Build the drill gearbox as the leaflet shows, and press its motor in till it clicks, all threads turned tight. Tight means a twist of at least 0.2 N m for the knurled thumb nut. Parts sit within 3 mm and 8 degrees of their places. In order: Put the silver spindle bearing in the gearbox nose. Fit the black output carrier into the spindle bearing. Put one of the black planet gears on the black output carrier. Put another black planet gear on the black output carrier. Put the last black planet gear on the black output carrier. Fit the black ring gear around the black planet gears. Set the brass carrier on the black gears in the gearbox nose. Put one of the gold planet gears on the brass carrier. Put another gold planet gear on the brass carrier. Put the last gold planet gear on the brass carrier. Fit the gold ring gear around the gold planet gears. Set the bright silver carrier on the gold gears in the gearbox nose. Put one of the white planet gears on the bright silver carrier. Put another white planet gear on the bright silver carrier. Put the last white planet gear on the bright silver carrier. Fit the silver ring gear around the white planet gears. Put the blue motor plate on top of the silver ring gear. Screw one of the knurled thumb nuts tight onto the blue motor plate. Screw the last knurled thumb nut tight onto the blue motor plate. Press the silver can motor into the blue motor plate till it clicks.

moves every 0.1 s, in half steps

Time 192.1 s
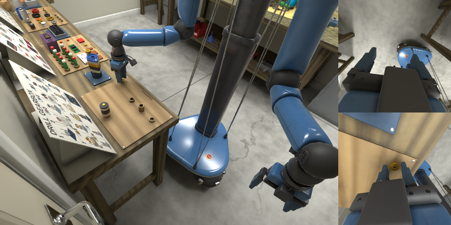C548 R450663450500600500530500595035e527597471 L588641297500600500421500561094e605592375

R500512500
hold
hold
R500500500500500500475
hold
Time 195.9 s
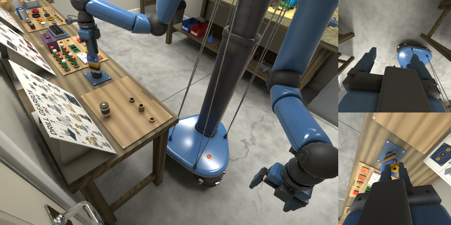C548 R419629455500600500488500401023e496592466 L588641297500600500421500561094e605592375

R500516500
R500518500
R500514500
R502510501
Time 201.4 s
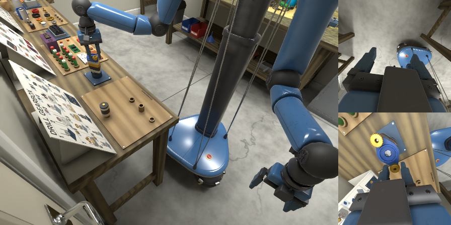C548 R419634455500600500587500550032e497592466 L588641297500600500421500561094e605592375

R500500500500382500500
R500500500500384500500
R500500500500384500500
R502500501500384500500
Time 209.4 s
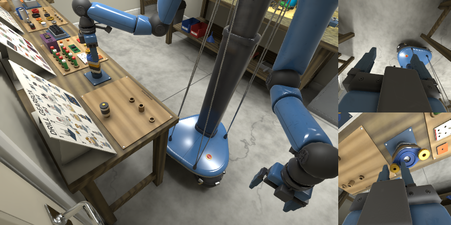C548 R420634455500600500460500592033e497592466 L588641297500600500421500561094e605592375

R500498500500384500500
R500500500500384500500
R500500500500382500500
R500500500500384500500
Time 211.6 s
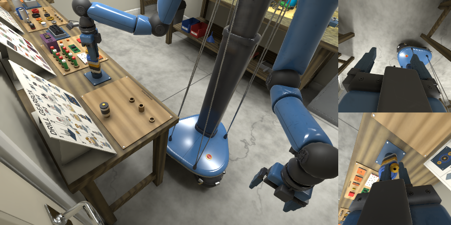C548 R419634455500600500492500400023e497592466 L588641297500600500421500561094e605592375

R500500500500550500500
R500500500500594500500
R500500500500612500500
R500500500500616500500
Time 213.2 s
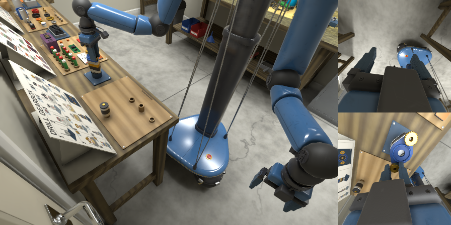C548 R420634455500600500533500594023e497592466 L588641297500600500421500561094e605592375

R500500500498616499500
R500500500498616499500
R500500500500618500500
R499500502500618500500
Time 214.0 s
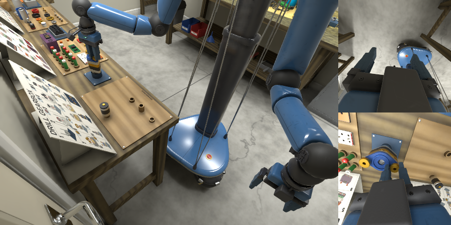C548 R420634455500600500590500456023e497592466 L588641297500600500421500561094e605592375

R500500500500616500500
R500500500500610500500
R500500500500568500500
hold
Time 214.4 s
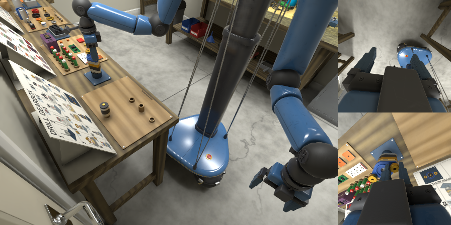C548 R419634455500600500537500407023e497592466 L588641297500600500421500561094e605592375

hold
R500500500500500500500
R500500500500500500510
R500500500500500500509
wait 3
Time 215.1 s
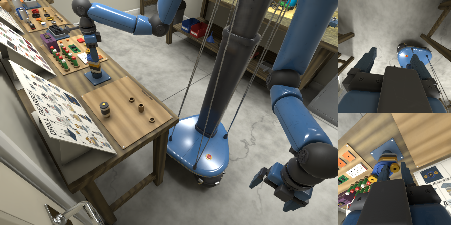C548 R419634455500600500536500407032e497592466 L588641297500600500421500561094e605592375

hold
R500498500500492500500
R500498500500450500500
R499500502500406500500
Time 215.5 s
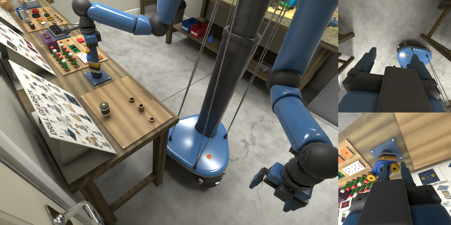C548 R419634454500600500551500414032e497592466 L588641297500600500421500561094e605592375

R501500502500388500500
R500500500500384500500
R500500500500384500500
R500498500500384500500
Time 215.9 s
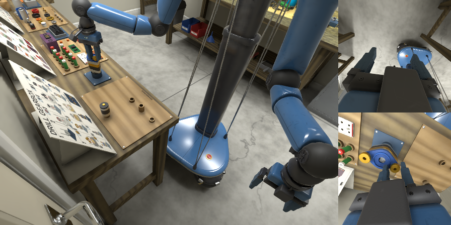C548 R419634455500600500599500485032e497592466 L588641297500600500421500561094e605592375

R500498500500384500500
R500500500500384500500
R502500501500384500500
R502500501500382500500
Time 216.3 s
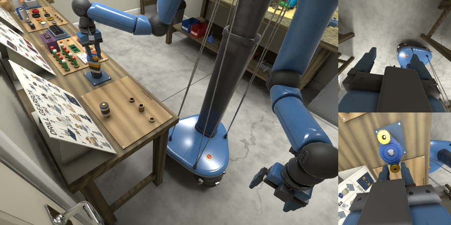C548 R420634455500600500574500568032e497592466 L588641297500600500421500561094e605592375

R500500500500382500500
R500500500500384500500
R500498500500384500500
R500498500500384500500
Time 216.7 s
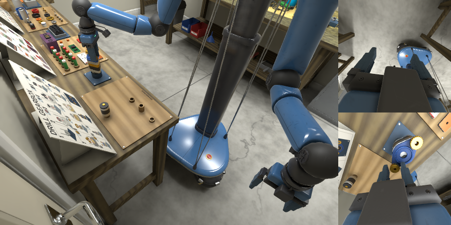C548 R420634455500600500493500600032e497592466 L588641297500600500421500561094e605592375

R500500500500384500500
R500500500500384500500
R500500500500384500500
R500500500500384500500
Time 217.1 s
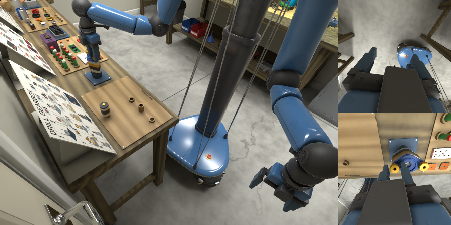C548 R419634455500600500418500557032e497592466 L588641297500600500421500561094e605592375

R500500500500382500500
R500498500500382500500
R500498500500384500500
R500500500499384502500
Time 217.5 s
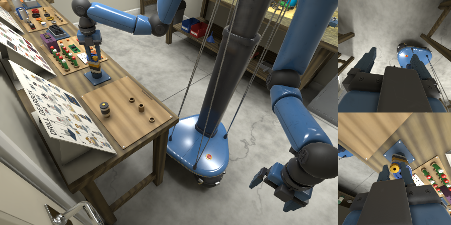C548 R419634455500600500402500481032e497592466 L588641297500600500421500561094e605592375

R502500501499384502500
R501500502500384500500
R499500502500384500500
R500500500500392500500
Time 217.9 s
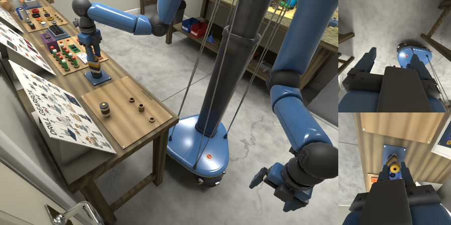C548 R419634455500600500463500407032e497592466 L588641297500600500421500561094e605592375

R500498500500434500500
R500498500500478500500
hold
hold
R500500500500500500478
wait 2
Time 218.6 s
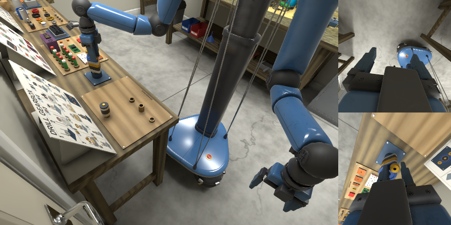C548 R419634455500600500492500400032e497592466 L588641297500600500421500561094e605592375

hold
hold
hold
R500500500500508500500
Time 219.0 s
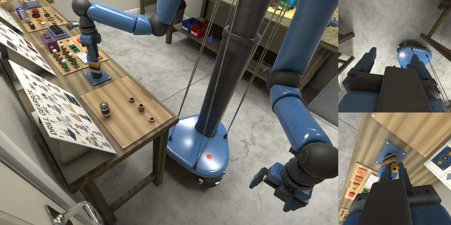C548 R419634455500600500492500400022e497592466 L588641297500600500421500561094e605592375

R500500500500550500500
R500500500500594500500
R500500500500612500500
R500500500500616500500
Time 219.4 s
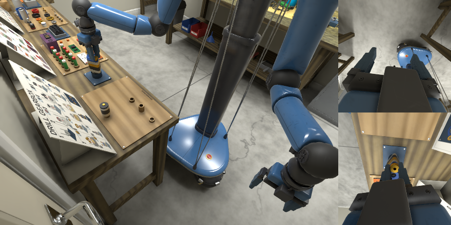C548 R419634455500600500437500422022e497592466 L588641298500600500421500561094e605592375

R500500500500616500500
R500500500500618500500
R500500500500618500500
R500500500500616500500
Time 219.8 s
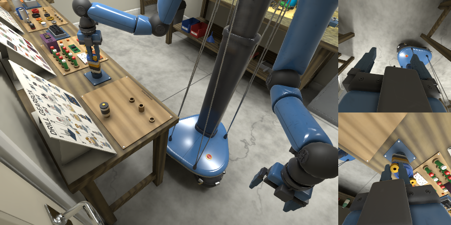C548 R420634455500600500400500501022e497593466 L588641297500600500421500561094e605592375

R500500500500616500500
R500500500500616500500
R498500499500616500500
R498500499500618500500
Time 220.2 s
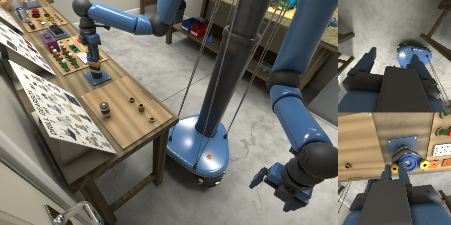C548 R420634455500600500429500571022e497593466 L588641297500600500421500561094e605592375

R498500499500616500500
R498500499500616500500
R498500499500618500500
R498500499500616500500
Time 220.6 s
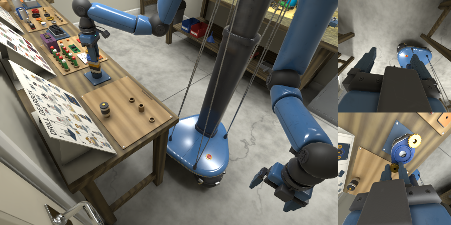C548 R420634455500600500523500597022e497592466 L588641297500600500421500561094e605592375

R498500499500616500500
R498500501500616500500
R499500502500616500500
R499500502500618500500
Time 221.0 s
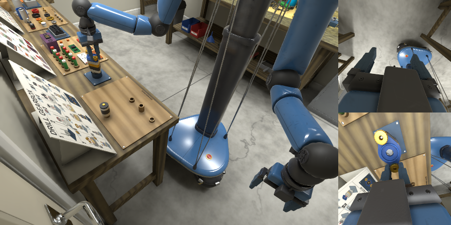C548 R420634454500600500590500543022e497592466 L588641297500600500421500561094e605592375

R499500502500618500500
R499500502500616500500
R499500502500616500500
R499500502500616500500
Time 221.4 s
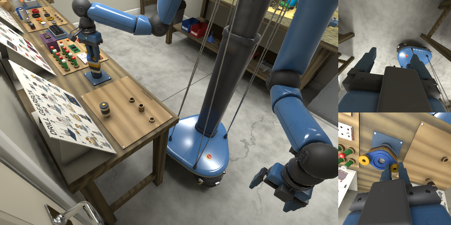C548 R420634454500600500590500456022e497592466 L588641297500600500421500561094e605592375

R500500500500616500500
R500500500500608500500
R500500500500566500500
R500500500500524500500
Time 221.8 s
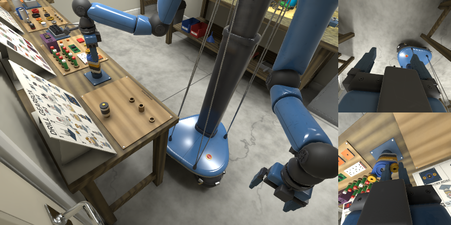C548 R419634455500600500538500408022e497592466 L588641297500600500421500561094e605592375

hold
hold
R500500500500500500511
hold
hold
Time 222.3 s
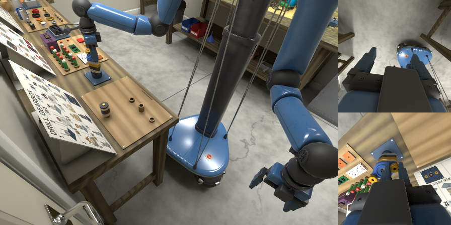C548 R419634455500600500536500407024e497592466 L588641297500600500421500561094e605592375

hold
R502500501500490500500
R501500502500450500500
R499498502500410500500
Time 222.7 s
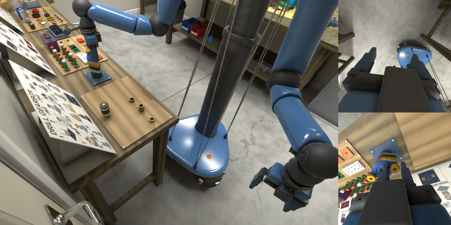C548 R420635455500600500551500414033e497593466 L588641297500600500421500561094e605592375

R500498500500392500500
R500500500500386500500
R500500500500386500500
R500500500500386500500
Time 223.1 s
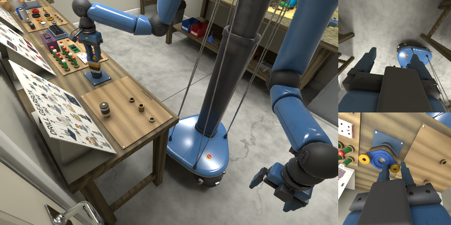C548 R419634455500600500598500482033e497592466 L588641297500600500421500561094e605592375

R500498500500388500500
R500498500500388500500
R500500500500386500500
R500500500500386500500
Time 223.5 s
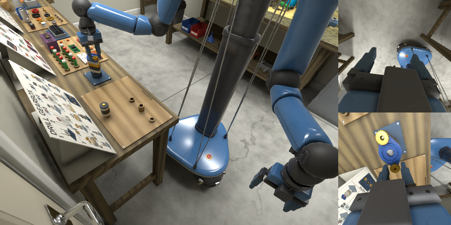C548 R419634455500600500577500564033e497592466 L588641297500600500421500561094e605592375

R500500500500386500500
R500500500500388500500
R502500501500388500500
R502500501500386500500
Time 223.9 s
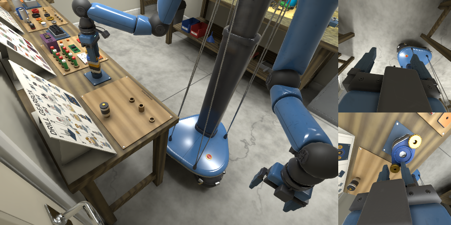C548 R419635455500600500512500599033e497592466 L588641297500600500421500561094e605592375

R500498500500386500500
R500498500500388500500
R500500500500388500500
R500500500500394500500
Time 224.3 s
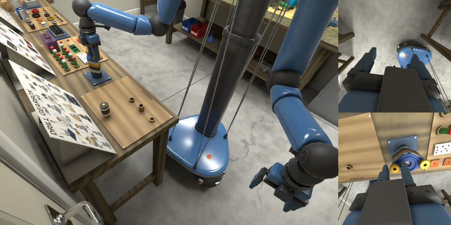C548 R420634455500600500424500565033e497592466 L588641297500600500421500561094e605592375

R500500500500436500500
R500500500500478500500
hold
hold
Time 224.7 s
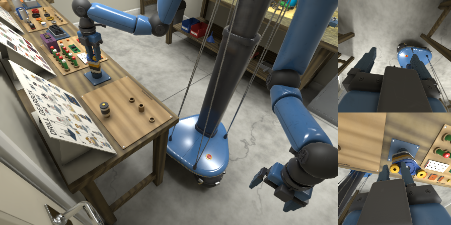C548 R419635455500600500408500540033e497592466 L588641297500600500421500561094e605592375

R499498502500502500478
hold
hold
hold
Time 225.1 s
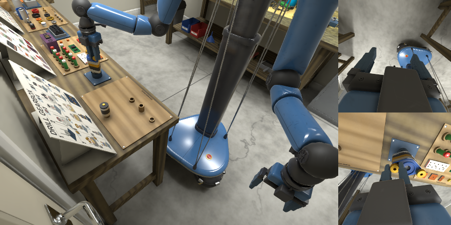C548 R420634455500600500409501540022e497592466 L588641297500600500421500561094e605592375

R500500500
hold
R500500500500508500500
R500500500500548500500
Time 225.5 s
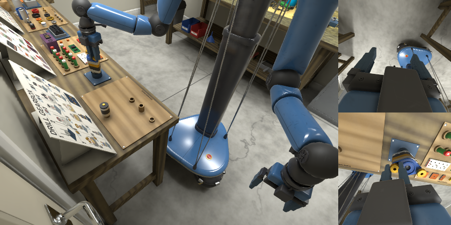C548 R420634455500600500412501547022e497592466 L588641297500600500421500561094e605592375

R500500500500590500500
R500500500500608500500
R500500500502612501500
R500500500500612500500
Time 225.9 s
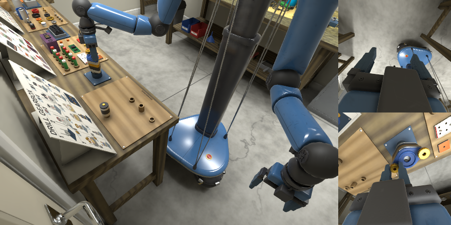C548 R420634455500600500475500597022e497592466 L588641297500600500421500561094e605592375

R500500500500612500500
R500500500500614500500
R500500500500614500500
R500500500500612500500
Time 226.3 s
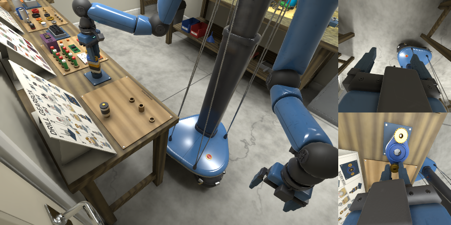C548 R420634455500600500557500582022e497593466 L588641297500600500421500561094e605592375

R500500500500612500500
R500500500500602500500
R500500500500588500500
R500500500500572500500
